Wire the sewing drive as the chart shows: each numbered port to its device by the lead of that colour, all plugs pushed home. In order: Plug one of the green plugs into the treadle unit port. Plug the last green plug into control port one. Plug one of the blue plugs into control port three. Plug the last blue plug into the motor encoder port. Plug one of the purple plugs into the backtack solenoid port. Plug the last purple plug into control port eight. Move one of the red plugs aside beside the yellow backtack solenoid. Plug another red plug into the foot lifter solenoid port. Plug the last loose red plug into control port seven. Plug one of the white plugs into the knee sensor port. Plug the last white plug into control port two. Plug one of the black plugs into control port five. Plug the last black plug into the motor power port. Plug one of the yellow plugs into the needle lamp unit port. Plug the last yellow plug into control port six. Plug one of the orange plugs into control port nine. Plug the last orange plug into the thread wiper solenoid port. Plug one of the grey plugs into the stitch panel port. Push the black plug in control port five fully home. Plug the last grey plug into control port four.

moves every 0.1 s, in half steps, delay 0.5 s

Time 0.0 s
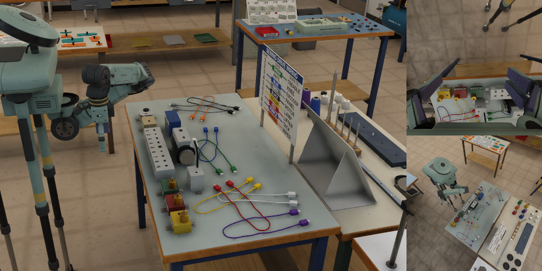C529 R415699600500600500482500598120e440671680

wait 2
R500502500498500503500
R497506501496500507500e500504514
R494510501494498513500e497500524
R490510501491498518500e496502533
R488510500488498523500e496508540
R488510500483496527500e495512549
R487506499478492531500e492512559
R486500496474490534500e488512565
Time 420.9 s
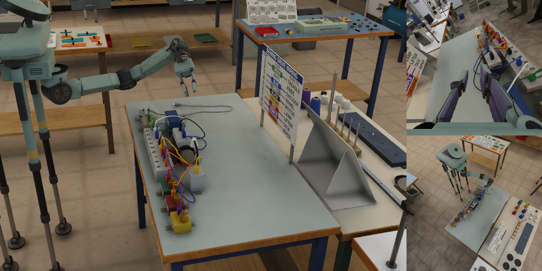C529 R488705730521552417405532497025e405725805

B502505500
hold
hold
hold
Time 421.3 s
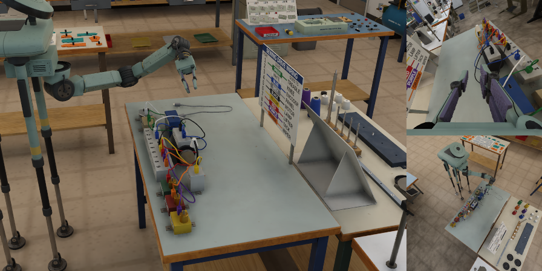C529 R489705738521552417405532497025e406725814

R497514512511508493506
R494526525520518487500
R495530530524522484500
R495530527526522485500
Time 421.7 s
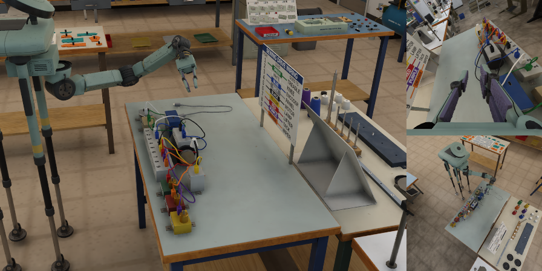C529 R490705740521552417405532497025e407725817

R495532527526522485500
R495532527526524485500
R495530527525524487500
R495530527522526488500
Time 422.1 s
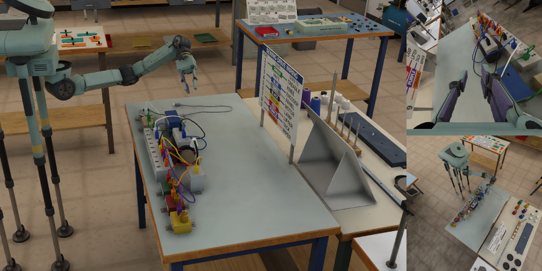C529 R489709744517558421408538508031e407724817

R494530529522528488500
R494530529523526489500
R494530529522526490500
R494530529522528490500
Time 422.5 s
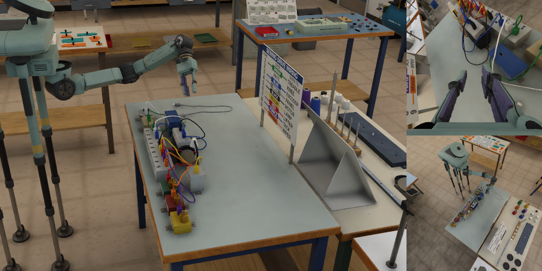C529 R488716750512571430416545531031e407721816

R495532527521530492500
R495532527521530492500e501482498
R495530527520530494500e496474502
R494528529519530495500e496470502
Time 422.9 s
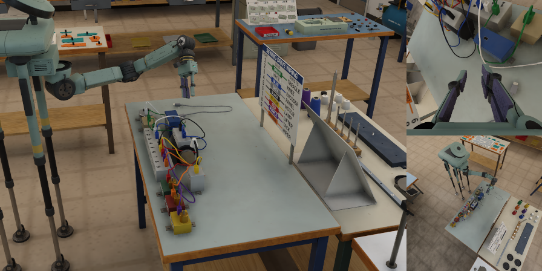C529 R487722756506580441429545554031e408718816

R494530529519532495500e496466502
R494528529519530495500e496468502
R494528529518530497500e498472499
R495530530517532499500e500474496
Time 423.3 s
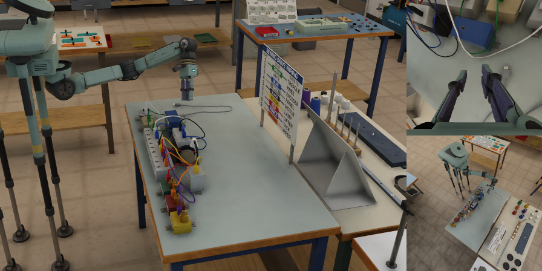C529 R485729762500588453447539575031e409716815

R495530530516532501500e501480494
R494530529516532501500e501482494
R495530527516534501500e503482492
R495526527514538500500e501482494
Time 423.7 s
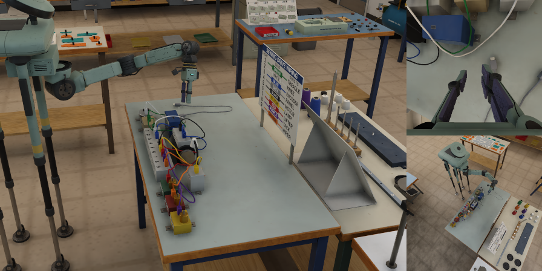C529 R484736768493594467467529590031e408709816

R497516517503564495500e499478494
R499506506490592489500e498490499
R500500500484606488500
R500500500484606488500e503510499
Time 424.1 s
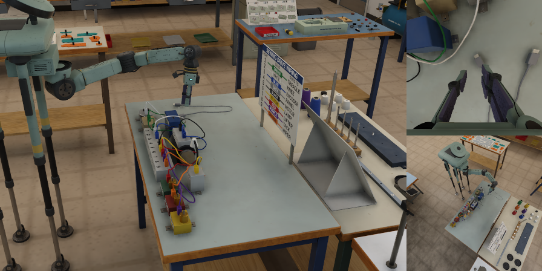C529 R483742775487597481491518598031e408705815

R499500497484608488500e498494499
R501500498483608485500e500488500
R500500500482608487500
R499500502482608487500e504508500
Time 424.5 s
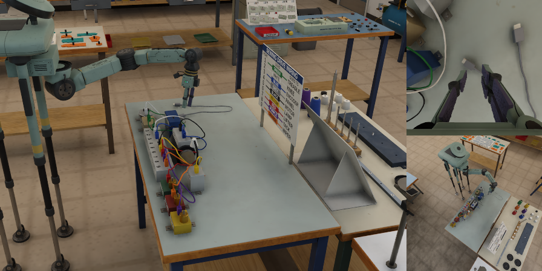C529 R483745778485598488543517588031e408701814

R500500500484608488500
R500500500485608486500e497490501
R501502498482606487500e497486501
R500498500484600488500
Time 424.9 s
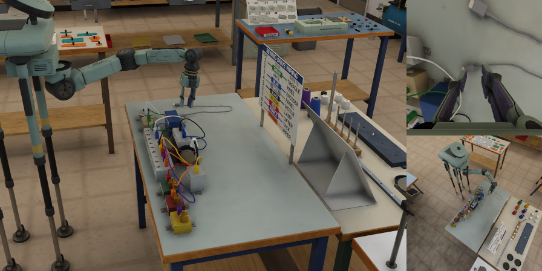C529 R483745778485598488595518527031e408701813

R500500500491560492500
R500502500497524498500
hold
hold
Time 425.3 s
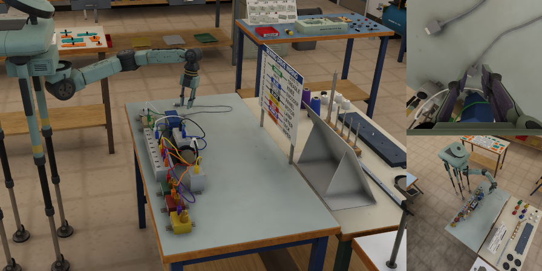C529 R483745778485598489585507448031e408702814

hold
hold
hold
R498498499
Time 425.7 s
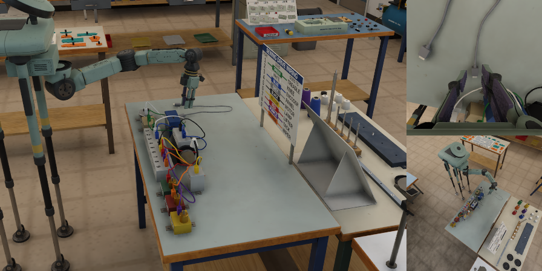C529 R483745778484598488560500420031e408703814

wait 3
R494526491499500502500
R486548484496500502500e497522512
R490550489
R497536498499500502500
R498524499
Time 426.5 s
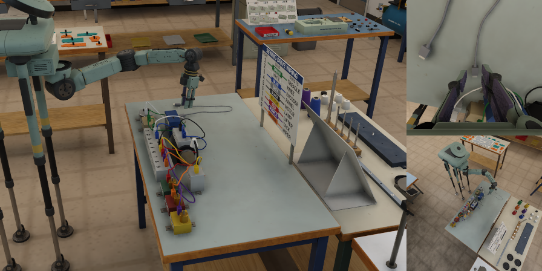C529 R482745778484598489560500420031e408703814

R500516500
hold
hold
R501500498500500500481
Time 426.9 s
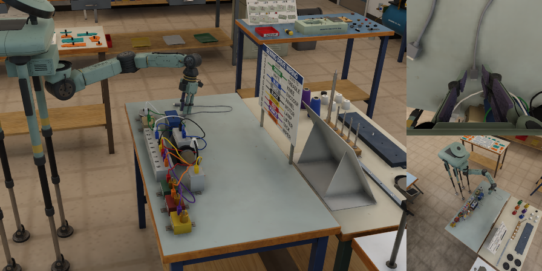C529 R481753775483598487560500420031e407706816

hold
R500500500
hold
hold
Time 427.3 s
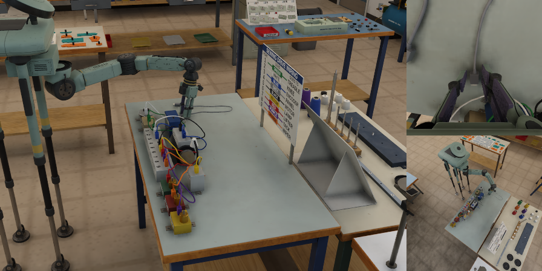C529 R480757776483598487560500420031e407708816

hold
hold
hold
R500496500500500500490
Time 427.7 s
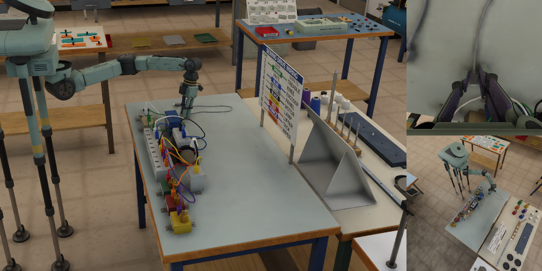C529 R480757775482598487560500420019e408708816

R500480500
R500462500
R500450500
R500444500e498466492
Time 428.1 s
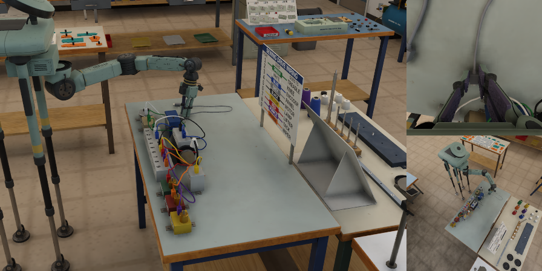C529 R480757775482598487560500420018e408708816

R500442500e497454489
R498446499e496452488
R498468499e498468492
R500488500
